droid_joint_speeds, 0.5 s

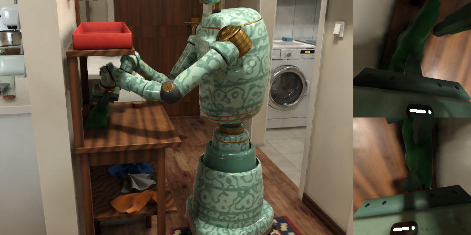R joints 39 -2 -26 101 133 130 69, 562 -88 852, 44 1 -90, 90 0 44, 0. L joints 62 8 -47 71 81 -90 -22, 606 -14 839, 19 -49 -85, -98 -6 -18, 0. Torso joints 269. Base. Camera 572 1622 1324, -17 -93 -31, -98 18 0

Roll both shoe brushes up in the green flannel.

[0.00, 0.00, 0.00, 0.00, 0.00, 0.00, 0.00, 1.00, -0.02, -0.01, 0.01, -0.02, -0.01, 0.04, -0.06, 1.00, 0.000, 0.000, 0.000, 0.000]
